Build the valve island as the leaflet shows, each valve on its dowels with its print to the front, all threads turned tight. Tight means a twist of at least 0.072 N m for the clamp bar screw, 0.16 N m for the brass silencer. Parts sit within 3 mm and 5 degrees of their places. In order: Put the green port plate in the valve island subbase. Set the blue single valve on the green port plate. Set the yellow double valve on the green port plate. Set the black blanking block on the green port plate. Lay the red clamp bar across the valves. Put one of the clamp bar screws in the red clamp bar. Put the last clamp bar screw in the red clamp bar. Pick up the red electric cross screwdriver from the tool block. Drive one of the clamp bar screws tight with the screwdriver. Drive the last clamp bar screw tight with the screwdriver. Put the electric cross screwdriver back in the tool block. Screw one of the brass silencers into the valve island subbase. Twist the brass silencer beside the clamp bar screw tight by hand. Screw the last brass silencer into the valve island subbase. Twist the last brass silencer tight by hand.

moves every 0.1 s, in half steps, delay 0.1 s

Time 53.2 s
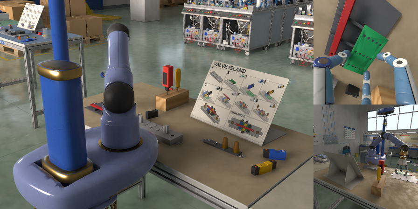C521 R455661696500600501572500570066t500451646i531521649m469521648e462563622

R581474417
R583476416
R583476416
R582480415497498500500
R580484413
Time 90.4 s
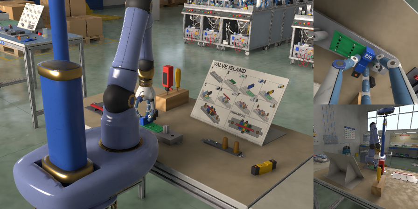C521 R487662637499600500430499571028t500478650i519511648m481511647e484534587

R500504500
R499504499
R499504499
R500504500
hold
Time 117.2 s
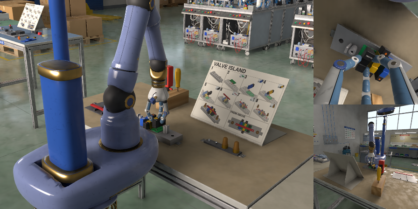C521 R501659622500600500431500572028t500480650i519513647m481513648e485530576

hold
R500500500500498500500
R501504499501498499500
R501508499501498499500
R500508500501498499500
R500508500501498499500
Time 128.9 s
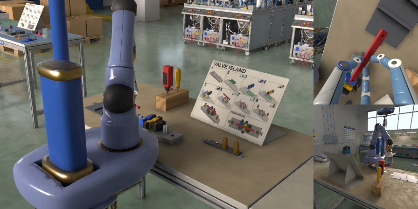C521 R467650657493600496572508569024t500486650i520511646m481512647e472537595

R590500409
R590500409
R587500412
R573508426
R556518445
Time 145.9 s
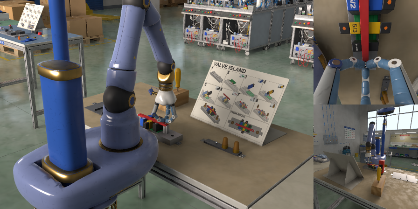C521 R509660615500600500597500523005t500489632i509505632m490505632e481530576

R500504500
R500504500
R500504500
R500504500
R500504500
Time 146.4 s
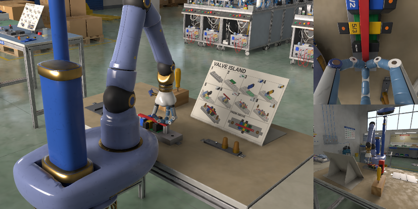C521 R508661615500600500597500523005t500489632i509505632m490505632e482530577

R500504500
R501504499
R501504499
R500504500
R500498500
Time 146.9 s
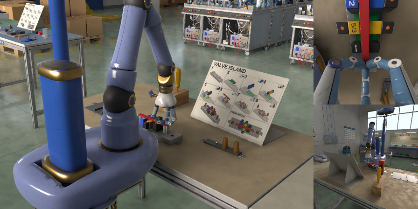C521 R508662615500600500597500523005t500489632i509504632m491505632e482530578

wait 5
Rt500502499i498498499m502499499
Rt500501500i499500500m501500500
Rt500499500i501500500m499500500
Rt500498500i501501500m499501500
Rt500498499i502501499m498501499
Rt500497499i502502499m498501499
R500500500t500498500m498501500
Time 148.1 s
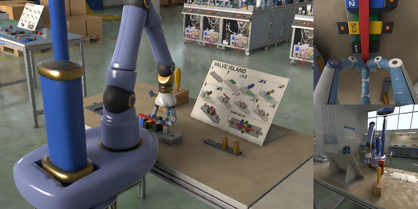C521 R509662615500600500597500523009t500486632i510505632m489506632e482530578

Ri502502500
Ri502501501m498501501
hold
Rm499501501
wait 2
R500484500t500499500i501501500m499501500
R500468500
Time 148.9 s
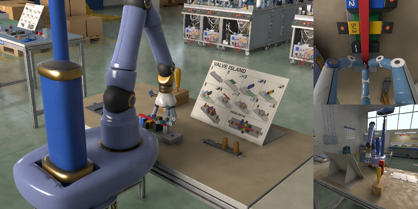C521 R509661615500600500597500523014t500485632i513507633m487507633e482530577

R506454497500502500500i501501500
R518450493500510500500
R557458481500530500500
R595472468500550500500
R612490463499560501500
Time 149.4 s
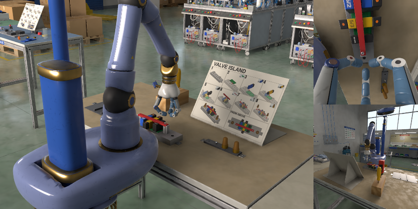C521 R518650612500600501600500507016t500484632i514508633m486508633e481528570

R616504462500562500500
R618522463499564499500
R615538463499564499500
R605542467500556497500
R592538471500550497500
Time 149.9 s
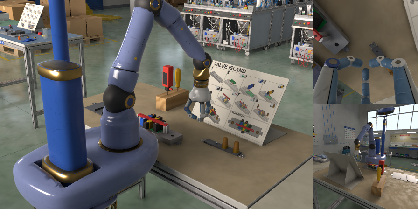C521 R549655602499600500587501450017t500484632i514508633m486508633e498536579

R567528479500538497500
R543518489500524497500
R520508495
hold
hold
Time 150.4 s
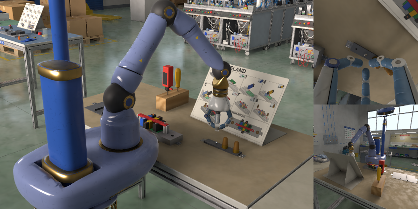C521 R563660598500600500571500430017t500484632i514508633m486508633e505541582

R500500500
hold
R500500500500502500500
hold
hold
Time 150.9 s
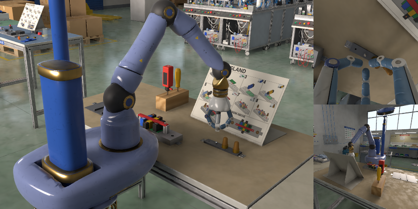C521 R562660598500600500571500429017t500484632i514508633m486508633e505541582

R499516499
R497534497
R497548494500498500500
R496554493
R497546494
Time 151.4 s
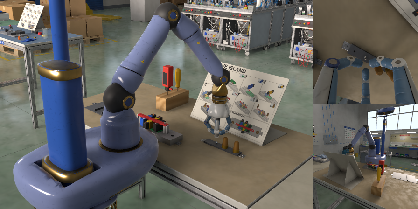C521 R562670597500600500572500430017t500484632i514508633m486508633e510545585

R499534499500500500500
R499518499
hold
hold
hold
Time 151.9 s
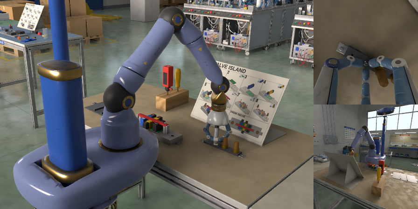C521 R561675596500600500571500430017t500484632i514508633m486508633e513547586

hold
R500502500
R500504500
R501504501
R501504501
R500506500
R500506500
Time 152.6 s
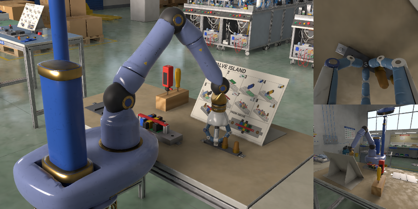C521 R562676597500600500571500430017t500484632i514508633m486508633e513548586

R500504500
R500504500
R499506499
R499506499
R500500500
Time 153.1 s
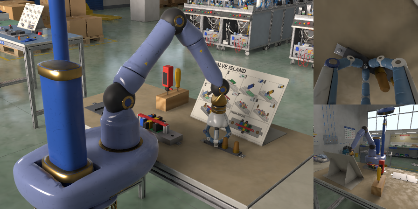C521 R562677597500600500571500430016t500484632i514508632m486508632e514548586

Rm499500501
hold
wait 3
Rt500504500i497498500m503498500
Rt500505500i496498500m504498500
Ri496498500
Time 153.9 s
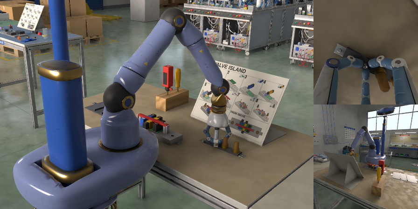C521 R562677597500600500571500430013t500486632i513508632m487507632e514548586

Rt500504500i496498500m504498500
Rt500504500i496497500m504498500
Rt500499500i500499500m500499500
R499502501t500501499i497498498m503498498
Rt500502497i496498496m504498496
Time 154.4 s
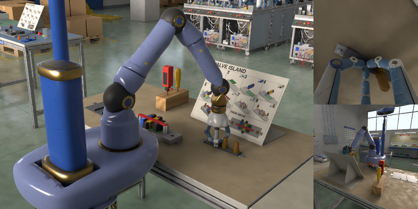C521 R562677597500600500571500430006t500489632i510505633m490505633e514548586

Rt500503498m504498497
Rt500503498
Rt500503499i496498498
hold
hold
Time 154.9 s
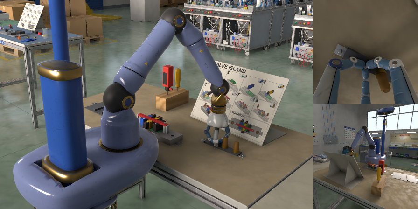C521 R561677597500600500572500430005t500490632i509505632m491505632e514548586

R501490499
R499480499
R499470499
R494464503500498500500
R473462515500490500500
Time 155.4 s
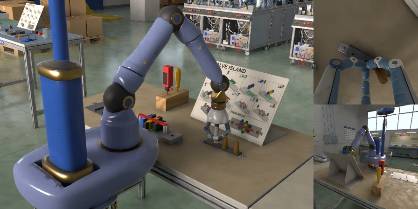C521 R561671597500600500572500431005t500490632i509505632m491505632e510545585

R447460529500480500500
R423456542500470500500
R409452550499466501500
R403452553499464501500
R403452553499464501500
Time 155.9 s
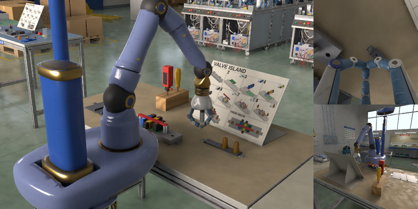C521 R540659608501600500588499453005t500490632i509505632m491505632e493534581

R403452553499464501500
R403454553500464503500
R403466556500462503500
R402478557500462500500
R400494561500464500500
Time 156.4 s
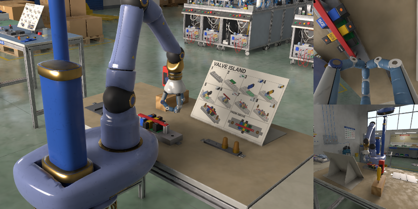C521 R513648623501600500599499487005t500490632i509505632m491505632e478529575

R399506563500464503500
R400512564500464503500
R403514561500464503500
R415518553501470501500
R435520542501476501500
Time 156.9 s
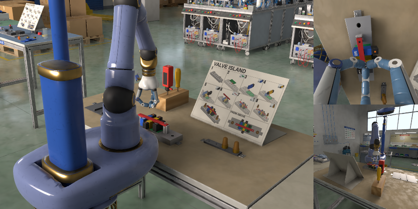C521 R486652639501600499598499519005t500490632i509505632m491505632e472531583

R464524524501486501500
R489528508
R499518501
R500506500
hold
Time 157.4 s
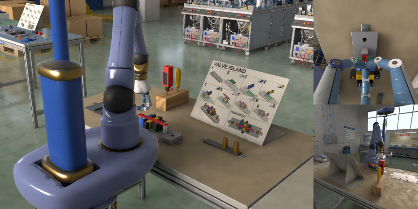C521 R481657642500600500597500525005t500490632i509505632m491505632e472533588

hold
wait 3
R500502500
R499506499
R499508499
R499508499
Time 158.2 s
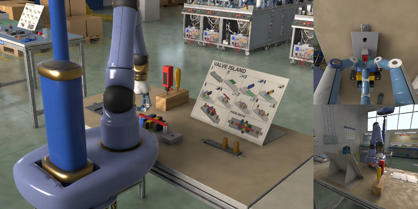C521 R481658642500600500597500525005t500490632i509505632m491505632e472533589

R499508499
R497508500
R497506500
R499504499
R500504500
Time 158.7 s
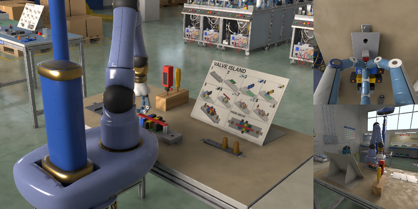C521 R480660642500600500597500525005t500490632i509505632m491505632e472534590

R500504500
R500504500
R500504500
R500504500
R500504500t500503497i497497498m503498499
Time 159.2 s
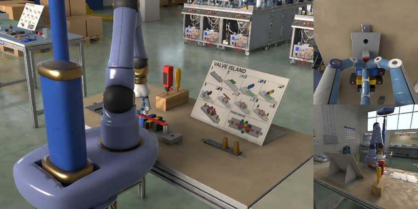C521 R480661642500600500597500525005t500490632i509505632m491505632e472534591

R501504499
R501504499
R500504500
R500504500
R500498500
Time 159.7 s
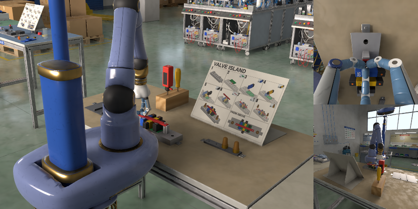C521 R480662642500600500597500525005t500490631i510505632m491505632e472535592

hold
Rt500502499i495498497
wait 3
Rt500502499i497498498m503499498
Rt500501500i499500500m501500500
Rt500499500i501500500m499500500
Rt500498500i501501500m498501500
Rt500498499i502501499
Rt500497500m498501500
Rt500498500i502501500m498501500
Ri502501500m498502500
Rt500499501
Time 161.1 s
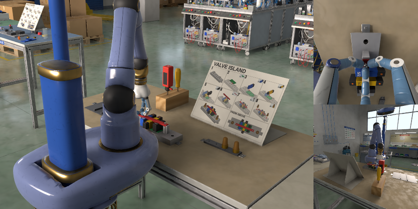C521 R480662642500600500597500525013t500486631i513507633m487507633e472535591

Rt500499501
Rt500499501
hold
Rt500499500
R500498500
R500486500
R501474499
R501466499
R500460500
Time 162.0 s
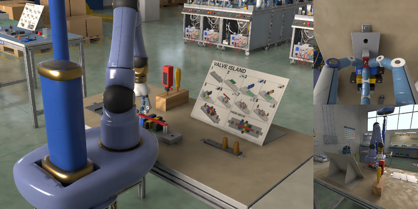C521 R481658642500600500597500525015t500484632i513507632m487508633e472533588

R500450500
R500446500
R500456500
R500470500
R500486500
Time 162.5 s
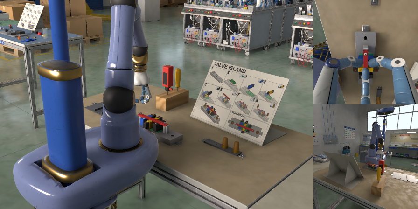C521 R481646642500600500597499525015t500484632i513507632m487508633e470529579

R500496500
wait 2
Rt500499501i500501501m499500501
Rt500491507i508505507m492505507
Rt500473515i527516516m473515516
Rt500451515i546526515m454526515
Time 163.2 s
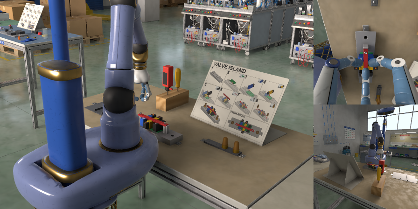C521 R481644642500600500597500525024t500479637i517510637m483510637e470529579

Rt500445507i547527507m453527507
Ri531518499m469518499
Rt500480497i517510496m483510496
hold
hold
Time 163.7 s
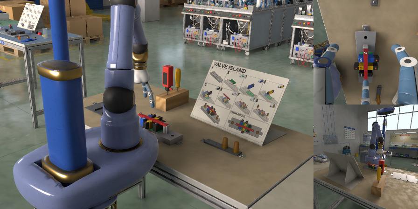C521 R481644642500600500597500525142t500419647i569540647m432539648e470529579

hold
B500501500
B500506500
B501515499
B501524498
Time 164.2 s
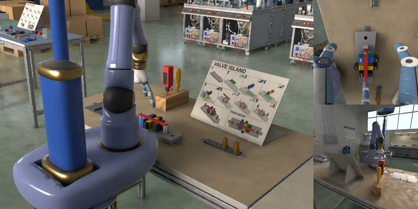C521 R480644642500600500597500525142t500418647i571541647m429541647e470529580

B501532497
B501538497
B502542497
B502542497
B502541497
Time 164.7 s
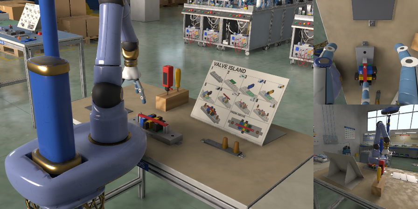C521 R467644657500600500597500524142t500418647i571541647m429541647e455529597

B501538497
B501531498
B501523499
B501514499
hold
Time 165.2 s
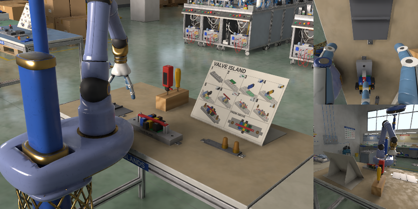C521 R456645670500600500597500523142t500418647i571541647m429541647e445529608

hold
hold
hold
hold
hold
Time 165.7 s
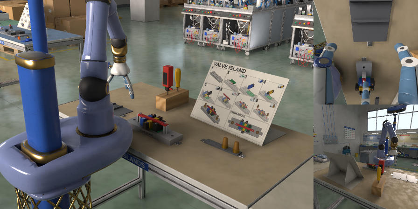C521 R456644670500600500597500523142t500418647i571541647m429541647e445529608

R510490504500488500500t500505500i496498500m504498500
R521478513500476500500t500510500i491495500m508495500
R538464521500460500500t500511500i490494500m510494500
R551454528500444500500t500509499i490494499m509495499
R560444533499432499500t500507499i490494499m509495499
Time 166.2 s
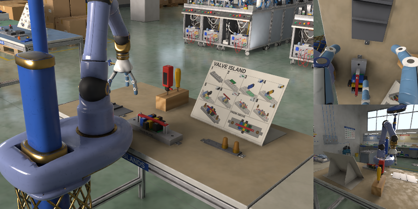C521 R461640673500600500591500541129t500427647i563536647m437536647e446529607

R565438536499426499500t500506500i490494500m509495500
R568436536500424500500t500506500i489494500m510494500
R570438538500422500500t500506500i488493500m511494500
R568440539499424499500t500508500i489494500m510494500
R570442540499424499500t500508500i495497500m509495500
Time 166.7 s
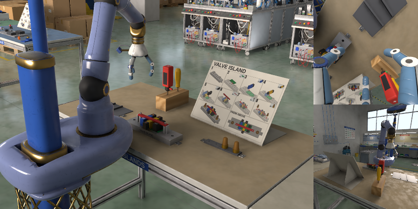C521 R481621684500600500537500593096t500439647i545526646m453527647e455532612

R573454543500424497500t500509500i496498500m504497500
R574468547501424499500t500509500m504498500
R580484553500422500500t500509500m502499500
R583496556499424499500t500501500i494496500m507496499
R575500552500430497500t500509499i484491497m516491497
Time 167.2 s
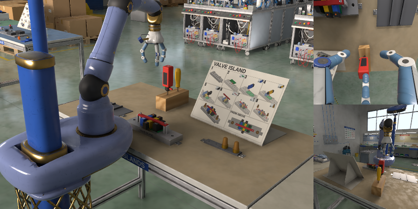C521 R501612697499600500465500594077t500452647i540523646m460523647e469544625

R564502546501440499500t500502500i499499500m501499500
R547502532501456499500i505503501m495503501
R531502522501470499500
R514500511501486499500
R504500504
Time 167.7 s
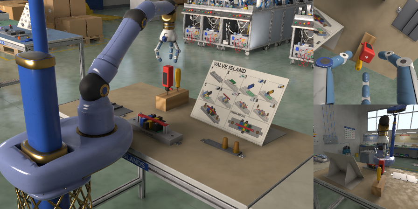C521 R515612706500600500428500570073t500455647i538522647m462522647e478556634

R500500503
hold
hold
hold
R499518501t500505500i496497500m504497500
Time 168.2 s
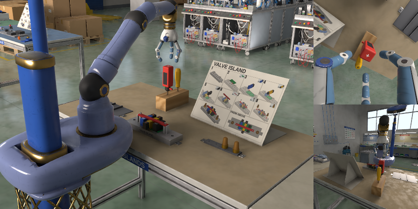C521 R515612706500600500428500570075t500455647i539523647m461523647e477556634

R496536501
R494552503t500505500i495497500m504497500
R494560503t500505500i495498500m505498500
R496562501t500504499i495497499m505497499
R497560500t500512497i486492496m515492496
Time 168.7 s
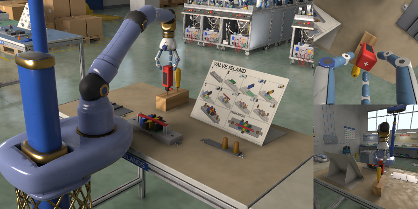C521 R514627707500600500428500570060t500462647i533519647m467519647e478556634

R500558500t500503499i496498499m503498499
R500556500t500498501i502501501m498501501
R500550500i505504502m494504502
R500538500t500497501
R501520499m499501500
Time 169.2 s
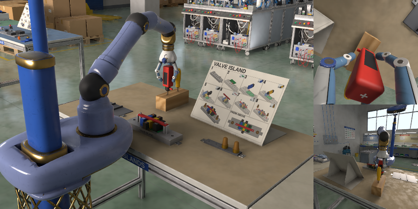C521 R513641707500600500428500570058t500463647i532518647m468518647e479559635

Ri500500499
Ri499500500
hold
Rt500503500i498499500m502499500
Rt500505500i496497500m504498500
Rt500505500i496497500
Rt500505500i496497500m504498500
